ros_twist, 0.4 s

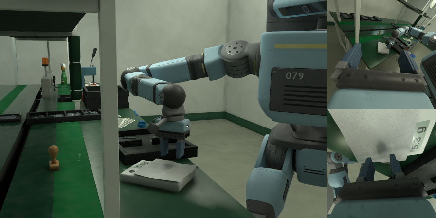R 413 -373 75, 0 0 -100, 6 -100 0, 40. L 577 84 372, 3 -100 -7, -99 -4 15, 94. Camera 1306 73 391, -87 -46 -18, -47 88 0

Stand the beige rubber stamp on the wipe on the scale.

right_twist: {linear: {x: 0.034, y: -0.107, z: 0.067}, angular: {x: -0.13, y: -0.16, z: -0.30}}
right_gripper: {position: 0.060}
left_twist: {linear: {x: 0.000, y: 0.000, z: 0.000}, angular: {x: 0.00, y: 0.00, z: 0.00}}
left_gripper: {position: 0.094}
